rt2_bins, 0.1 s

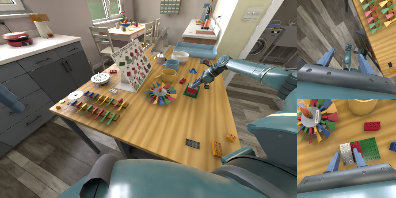R 534 -521 887, 39 31 -87, 64 -77 1, 41. L 356 247 1122, 1 2 -100, 10 -100 -2, 73. Base. Head -20 44. Camera 107 -28 1298, 68 -25 -69, -34 -94 0

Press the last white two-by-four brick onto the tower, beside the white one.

0 128 128 135 128 128 128 159 128 128 128 128 128 128 85 128 128 128 128 128
